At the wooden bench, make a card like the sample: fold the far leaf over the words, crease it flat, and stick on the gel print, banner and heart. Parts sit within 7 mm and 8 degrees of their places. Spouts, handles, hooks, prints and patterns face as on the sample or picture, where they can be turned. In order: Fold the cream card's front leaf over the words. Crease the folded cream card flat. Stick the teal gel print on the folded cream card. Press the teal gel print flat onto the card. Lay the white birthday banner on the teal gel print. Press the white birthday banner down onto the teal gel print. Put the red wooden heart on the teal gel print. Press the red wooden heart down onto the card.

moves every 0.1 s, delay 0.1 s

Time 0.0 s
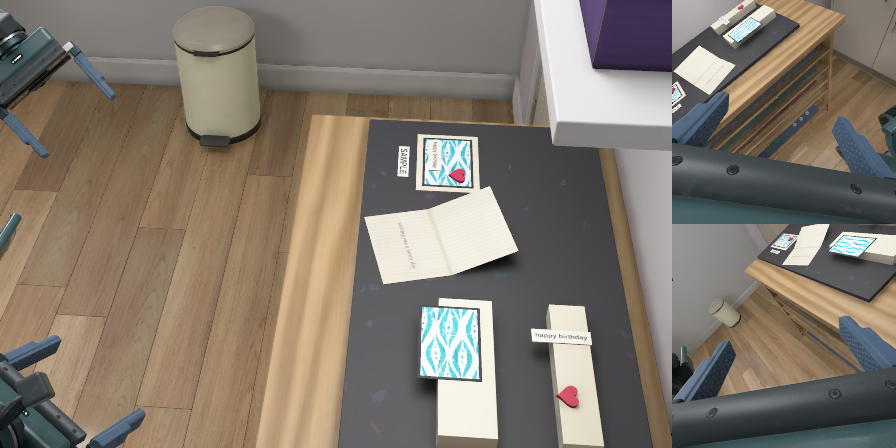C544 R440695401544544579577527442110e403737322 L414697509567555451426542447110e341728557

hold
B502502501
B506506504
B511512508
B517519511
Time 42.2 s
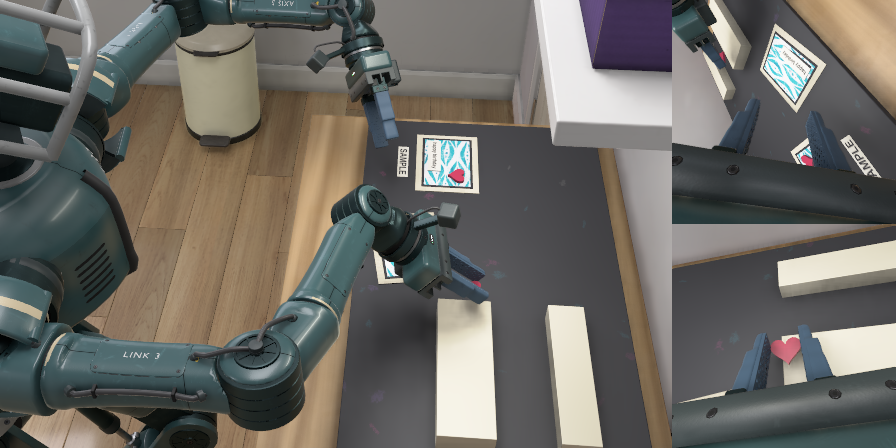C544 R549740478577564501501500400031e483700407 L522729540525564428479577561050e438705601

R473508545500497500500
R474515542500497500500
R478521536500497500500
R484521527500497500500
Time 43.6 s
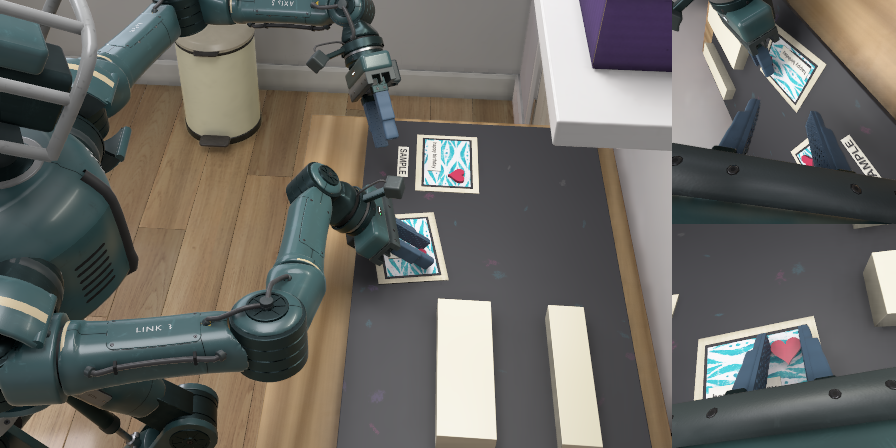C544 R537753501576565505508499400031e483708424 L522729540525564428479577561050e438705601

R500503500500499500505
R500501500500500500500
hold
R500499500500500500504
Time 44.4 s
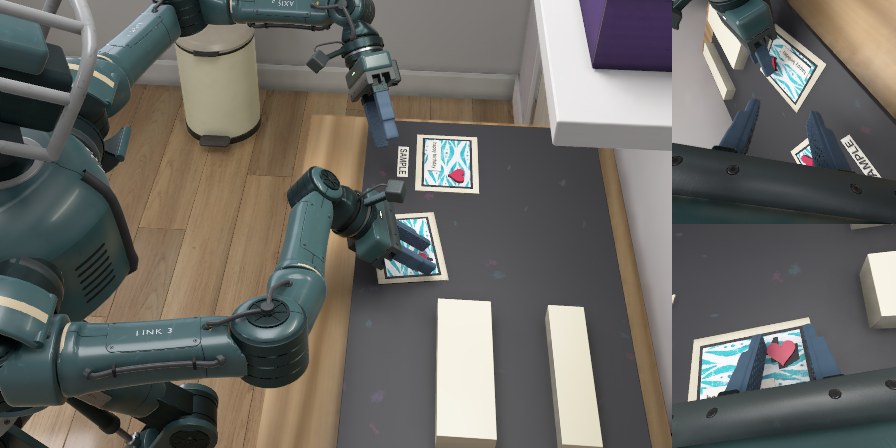C544 R536751498576564506509500400040e483706420 L522729540525564428479577561050e438705601

R499505488
R500509495
R500512500
R500512500
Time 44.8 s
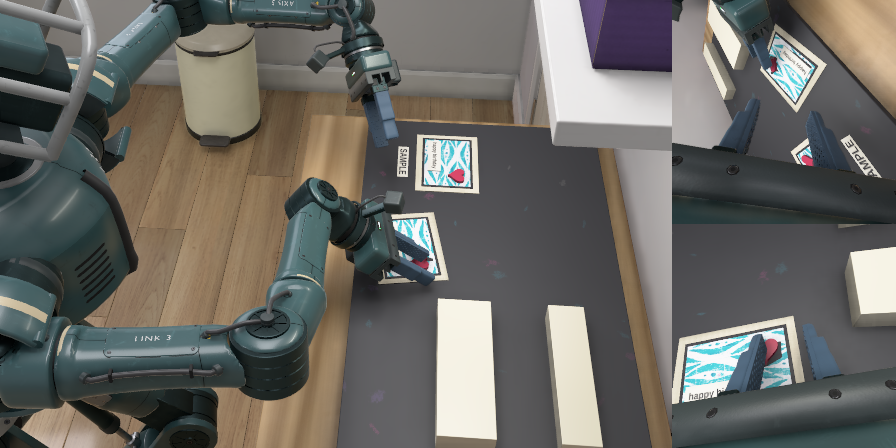C544 R536753495577564507509500400040e484707417 L522729540525564428479577561050e438705601

hold
R499512499
hold
hold
R500504499
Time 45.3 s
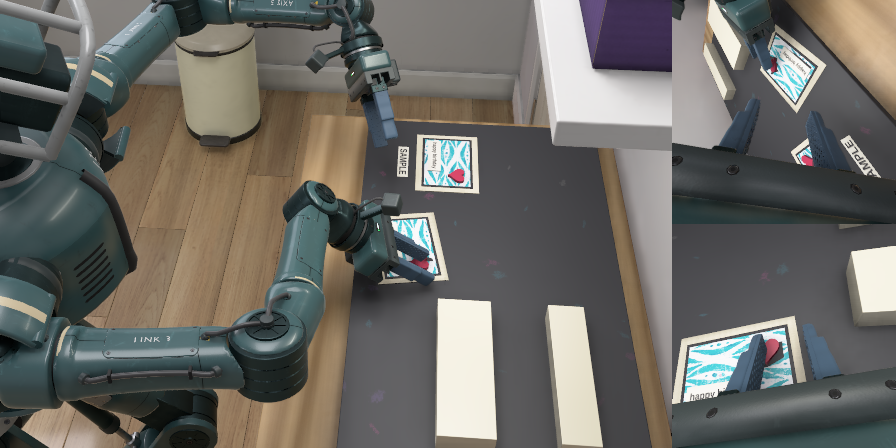C544 R536753495578563507508501400040e484707417 L522729540525564428479577561050e438705601

R499495499498500502530
R496481499
R491467499
R481463498
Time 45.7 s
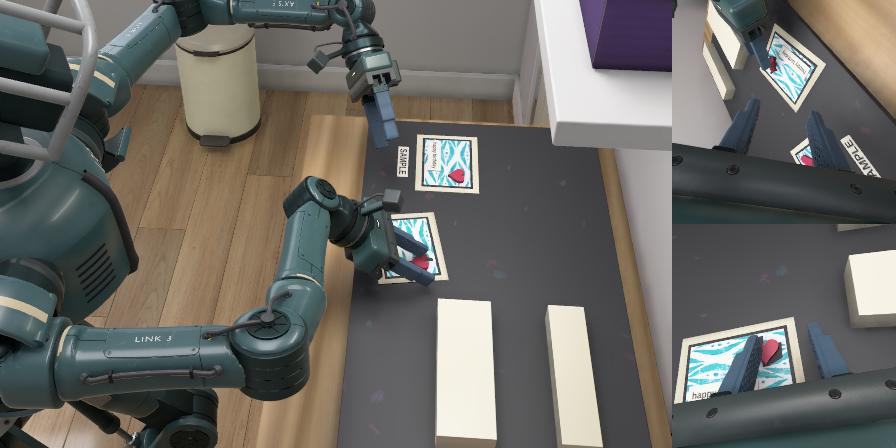C544 R535748495577564507509500400058e484703416 L522729540525564428479577561050e438705601

R472466498
R468468498e498479497
R469470498e497478499
R476477498e497483500
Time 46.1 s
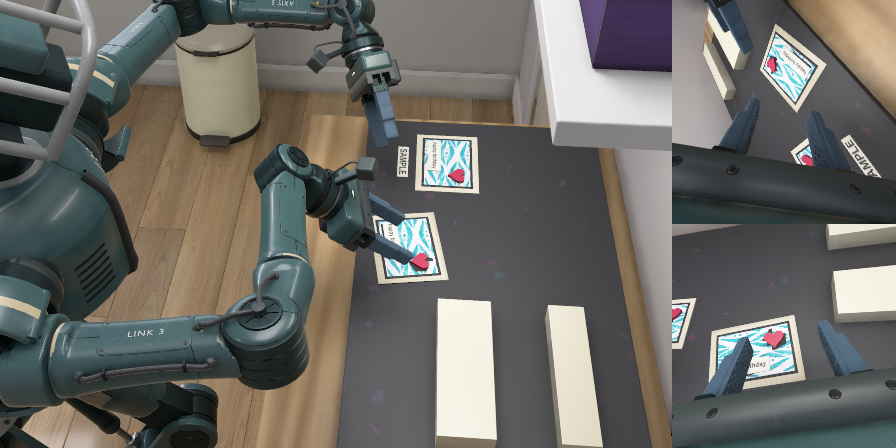C544 R523734494577564507509500400070e483694415 L522729540525564428479577561050e438705601

R484485498500501501500e498490501
R492492499e499495501
hold
hold
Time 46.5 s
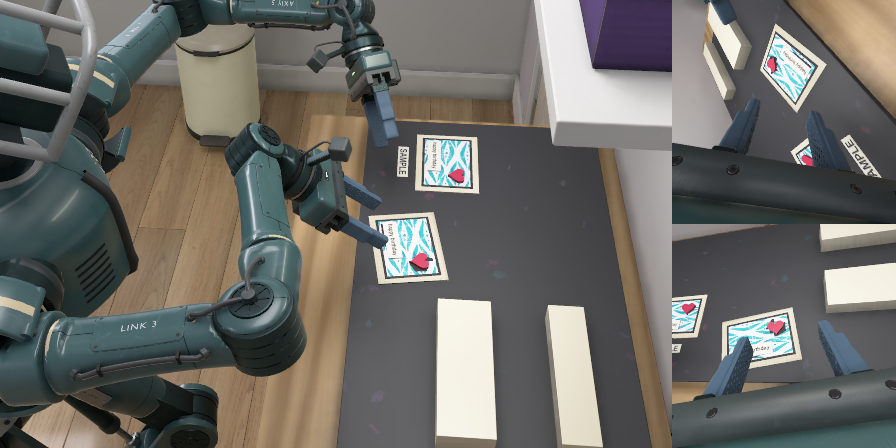C544 R517728493576564506508500400070e482692415 L522729540525564428479577561050e438705601

hold
hold
hold
hold
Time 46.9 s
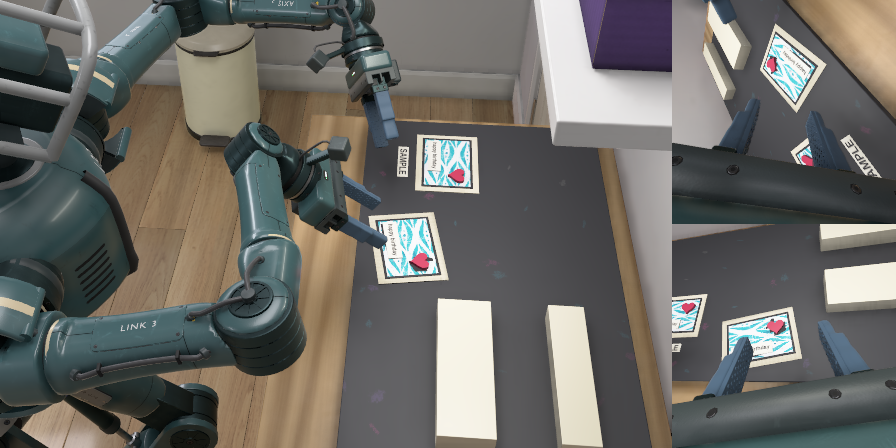C544 R517728493576564506508500400070e482692415 L522729540525564428479577561050e438705601

hold
hold
hold
hold
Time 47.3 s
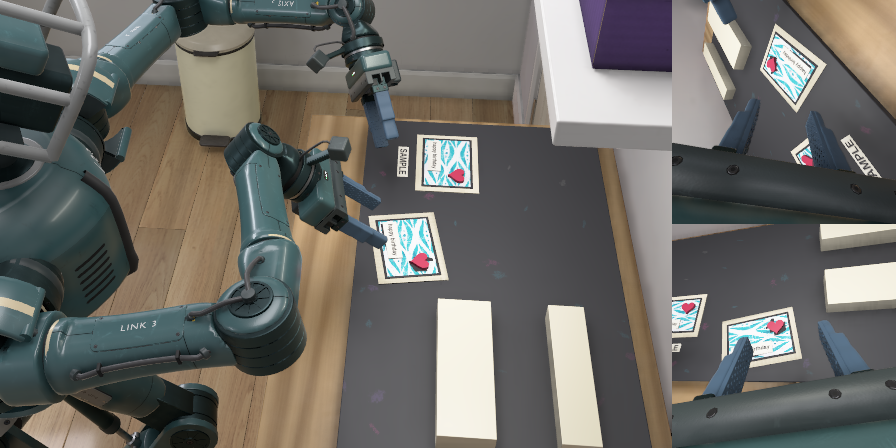C544 R517728493576564506508500400070e482692415 L522729540525564428479577561050e438705601

done
